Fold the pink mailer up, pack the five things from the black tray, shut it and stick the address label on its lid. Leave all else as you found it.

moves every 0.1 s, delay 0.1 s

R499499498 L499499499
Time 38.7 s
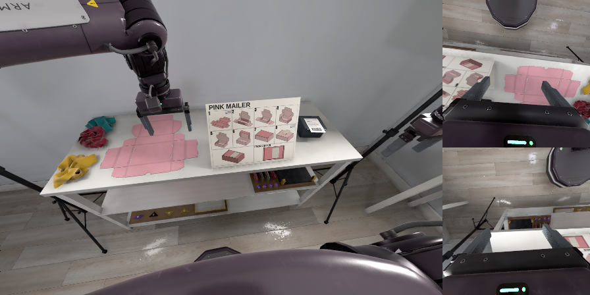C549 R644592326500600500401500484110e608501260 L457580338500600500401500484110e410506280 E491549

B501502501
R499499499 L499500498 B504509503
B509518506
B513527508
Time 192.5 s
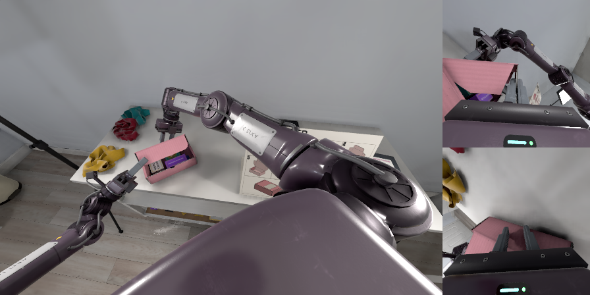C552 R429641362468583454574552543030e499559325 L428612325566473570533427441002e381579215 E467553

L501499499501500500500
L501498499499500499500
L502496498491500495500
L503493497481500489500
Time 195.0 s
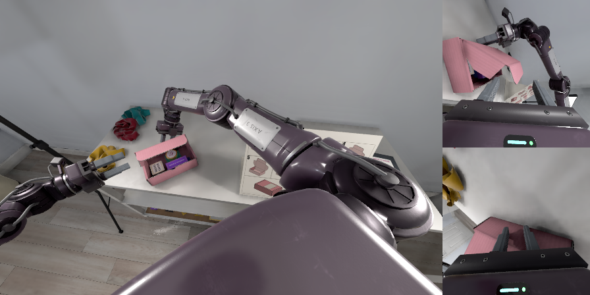C552 R430642360467583454574552542030e502557328 L418601317576521561535407489070e374552201 E467553

L501489511506524531500e507452548
L508491512506524532500
L515494513506524531500
L519496514506524531500e527458549
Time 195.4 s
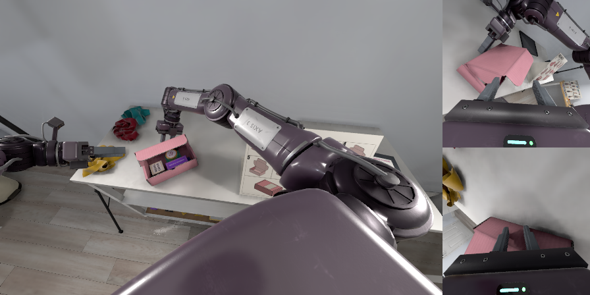C552 R430641360467583454574552542030e502556328 L418596322577553536564433462070e377532219 E467553

L520498514506524531500e532463546
L521499514506523531500e537466544
L526505515506523531500e542472544
L531511517506522529500e545480544
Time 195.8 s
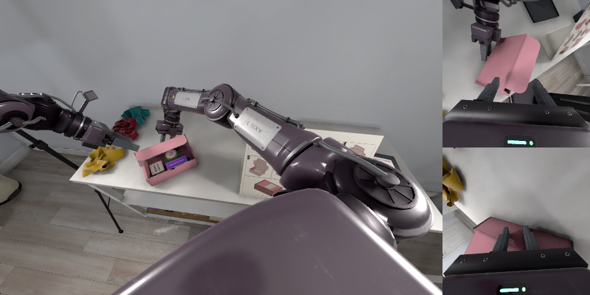C552 R429642360467583454574552542030e502556327 L425596329554582518568470433070e390515237 E467553

L531515515505519524500e542488538
L526516511504514518500
L517519502502507510500
L509522493
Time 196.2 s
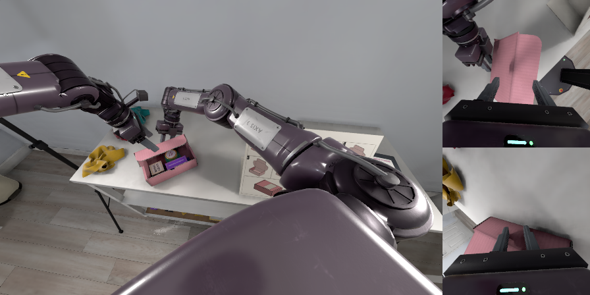C552 R429641360467583454574553542030e501556327 L437602335525596513551498414070e406507252 E467553

L506525487502500501500
L507528484504500501500
L507529485507500503500e486516499
L506526489509500505500e486517499
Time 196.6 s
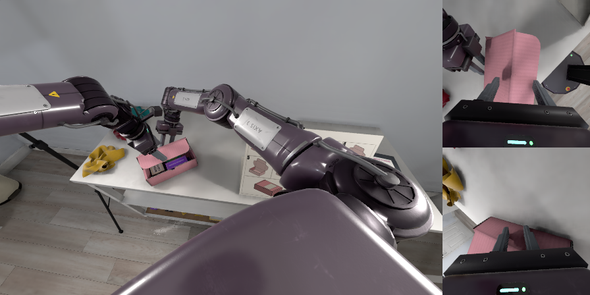C552 R429642360467583454574553542030e502557327 L441613331521597515549503413070e406511254 E467553

L503520494511500506500
L500514498511500506500
L498508502507499505500
L496504506504499502500
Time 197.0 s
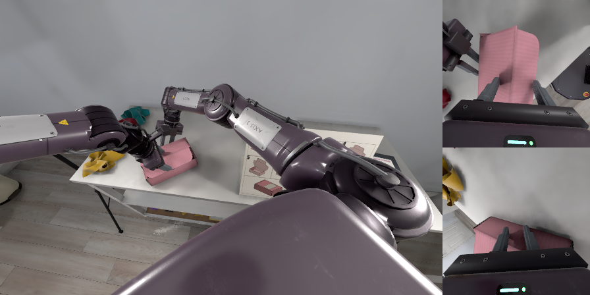C552 R429641360467583454574553542030e501556328 L443622329512594531548522415071e401515253 E467553

L495500509502500501500
L495497510
L495496510
L495496510
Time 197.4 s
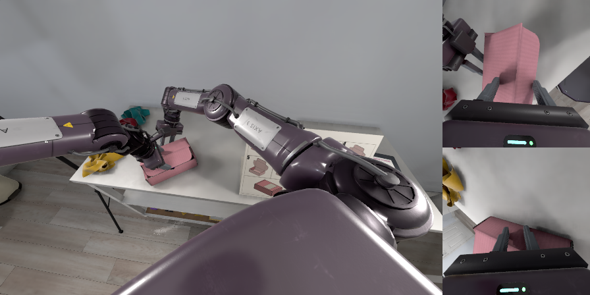C552 R429641360467583454574553542030e501557327 L441623332511594533548524416071e402516254 E467553

L495498509
L496501508500500500500
L497506504498500498500
L499510501497500497500e498515507
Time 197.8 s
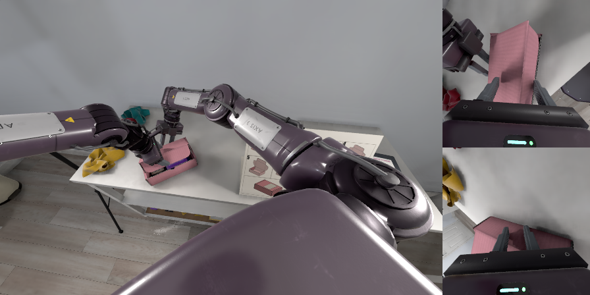C552 R429641360467583454574553542030e501556327 L439622336511594532548523415071e402516255 E467553

L500511499498500499500e497516506
L500510499499500500500e498514505
L501510498499500499500
L501512498498500499500
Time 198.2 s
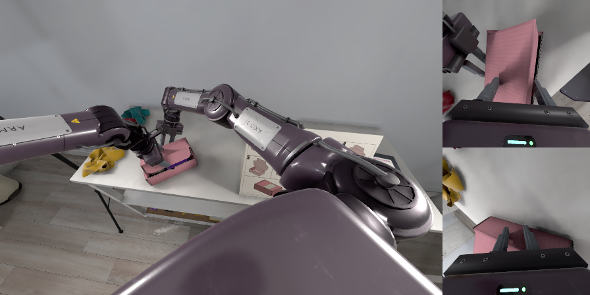C552 R429641360467583455574552542030e501556328 L439626336513595529548520415072e401521257 E467553

L501509499
hold
hold
hold
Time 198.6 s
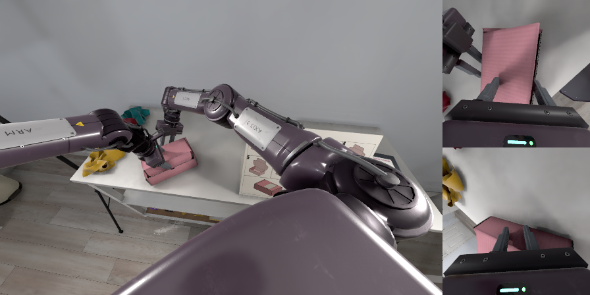C552 R429641360467583455574553542030e501557328 L439629335513595528548519415071e401523258 E467553

L501505498495500497500
L502506496492500495500
L503507495491500495500
L503507493491500495500
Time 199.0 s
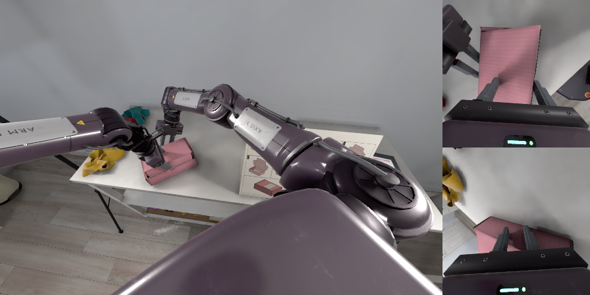C552 R429641360467583455574553542030e501557328 L439629335517596523549512414072e402524259 E467553

L504507492492500495500
L504506492493500496500
L503505494495500497500
L502504496497500498500
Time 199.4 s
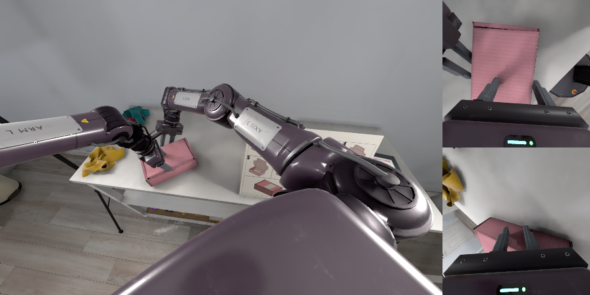C552 R429641360467583454574553542030e502556327 L440632333521597514550502413071e402526260 E467553

L502504496
hold
hold
hold
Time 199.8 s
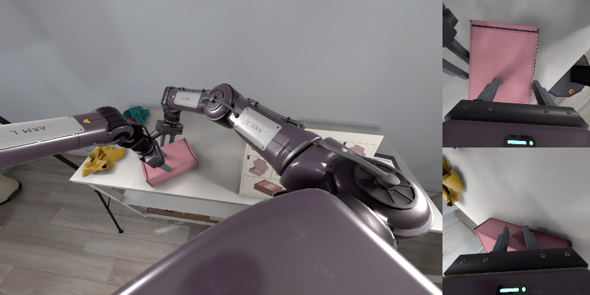C552 R429641360467583454574553542030e502556327 L441632332523597513550500413071e402527260 E467553

R505483503 L498484495498500499465
R508465508 L493467491498499499500
R511451513501502501500 L478462483499490499500
R513446514500504501500 L464469471498479500500
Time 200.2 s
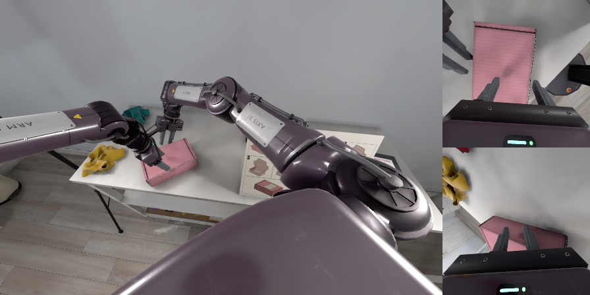C553 R431634362467583454574553542030e504551329 L439626331523597512550499414070e401522257 E467553

R515444517500513503500 L454476466497471499500
R517446517499521505500 L451482465497466499500
R523449523500527507500 L452486465497462499500e475498454
R526452527501530507500 L454487466497461498500e480500455
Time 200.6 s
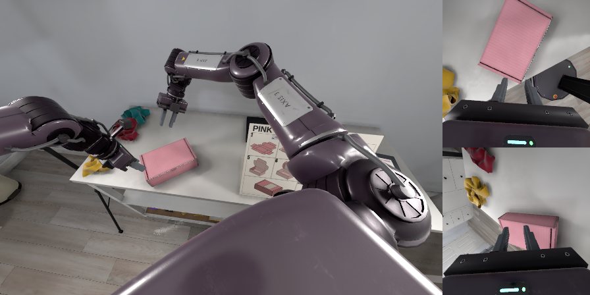C552 R438608372452580464579557524030e530535338 L418614316517597518585495447036e386517232 E467553

R530453532502533508500 L456489467498460498500e482508457
R531456535504534508500 L455491467498460498500e483516459
R533460537505535508500 L455492467498461498500
R535463539506536507500 L455493467498461497500
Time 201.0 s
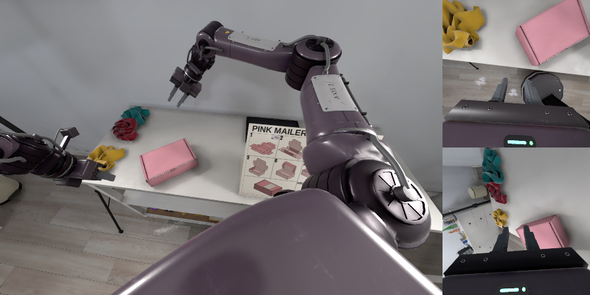C552 R449590384434575493576565491030e553536339 L400610303509597523600491498036e379521216 E467553

R539465540507535506500 L455494467499460497500
R541467540507533505500 L455494466499460497500
R542468540507531504500 L453494465500460498500
R540469539506527502500e510492494 L451495464500461498500e501511470
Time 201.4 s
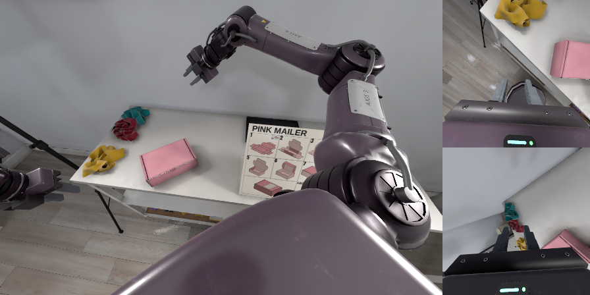C552 R465575402435567536556574463030e571537334 L380607289499597524582487556036e376527199 E467553

R534475531505521501500 L449496462501463498500e503510472
R525481522504514501500 L450497463501467498500
R514490512502507500500 L459499468501474498500
R505496504 L469499476500482499500
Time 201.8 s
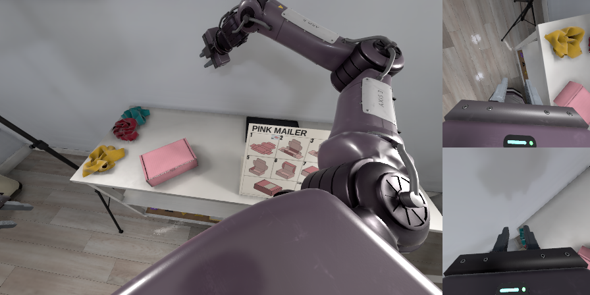C552 R480564417449562560540579453030e576535332 L358606273490597522539483591036e377533185 E467553

L483499487500491500500
hold
L501499499
hold
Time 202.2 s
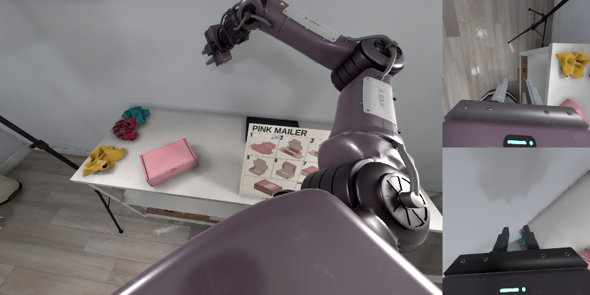C552 R481563418450562561539579452030e576534332 L349606266488597521523482596036e378536181 E467553

hold
hold
R500499499
R498500500 L500499499
hold
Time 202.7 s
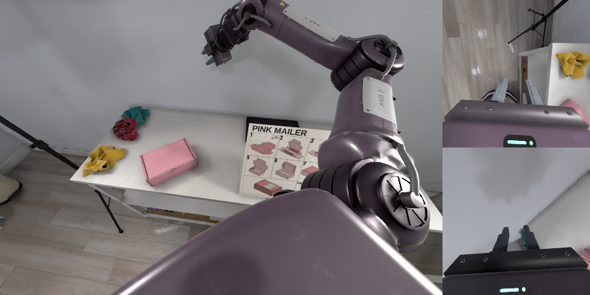C552 R481563418450562561539579452030e575534332 L349606266487597521523482596036e378536181 E467553

hold
hold
B500500499
B498501494
B495502484
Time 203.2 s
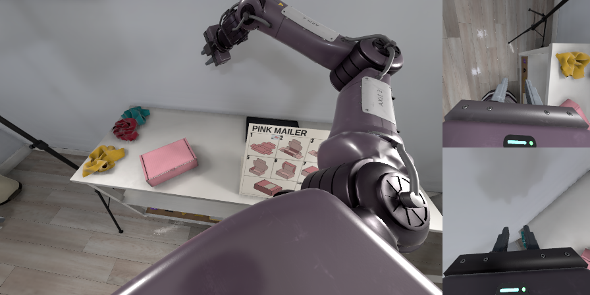C552 R481563418450562561539579452030e575534333 L349606266488597521523482596036e378536181 E467553

B492504472
B488506461
L502499499 B485507452
B483508444
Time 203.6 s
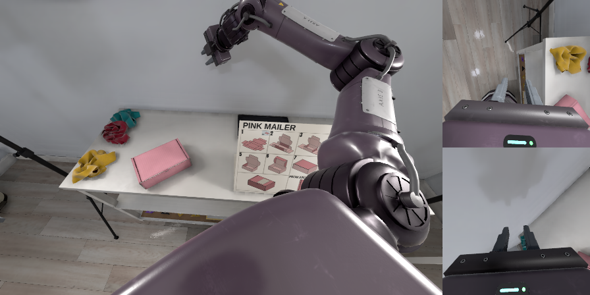C552 R481563418450562561539579452030e575534332 L349606266488597521523482596036e378536180 E467553

B481509437
B480510431
B478510427
B477511424
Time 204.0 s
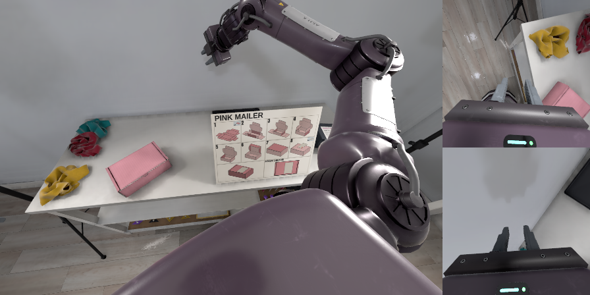C552 R481563418450562561539579452030e575534332 L349606266488597521523482596036e378536181 E467553

B477512423
B478512423
B478511425
B479510429
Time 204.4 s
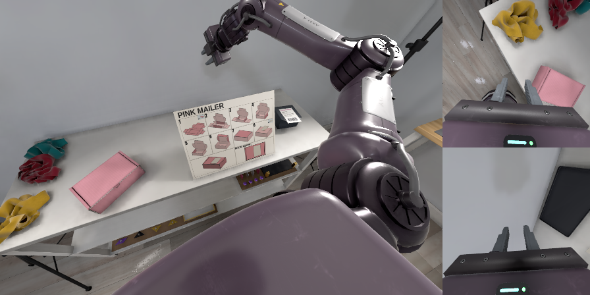C552 R481563418450562561539579452030e575534333 L349606266487597521523482596036e378536181 E467553

B481509435
B482508441
B484507449
B487506458
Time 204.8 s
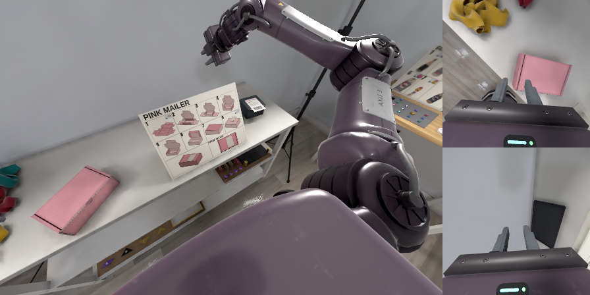C552 R480563418450562561539579452030e577534330 L349606266487597521523483596036e377536182 E467553

B491505468
B494503479
B497501490
hold
